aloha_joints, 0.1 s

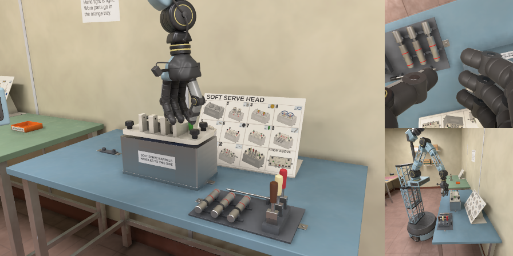R joints 9 31 -10 116 1 32 -106, 612 -195 274, -1 -8 -100, 4 100 -8, 26, tips 0 -26 175, 30 23 178, 0 23 178, -30 22 177. Torso joints 607. Base. Camera 7 -876 486, 66 71 -26, 73 -69 -3
[0.161, 0.547, -0.171, 2.025, 0.014, 0.560, -1.844, 0.17, 0.000, -0.026, 0.175, 0.030, 0.023, 0.178, 0.000, 0.023, 0.178, -0.030, 0.022, 0.177, 0.607, 0.000, 0.000, 0.000]

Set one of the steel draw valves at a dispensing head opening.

[0.192, 0.586, -0.155, 2.036, -0.004, 0.495, -1.890, 0.18, 0.000, -0.026, 0.175, 0.030, 0.025, 0.178, 0.000, 0.025, 0.178, -0.030, 0.025, 0.178, 0.607, 0.000, 0.000, 0.000]
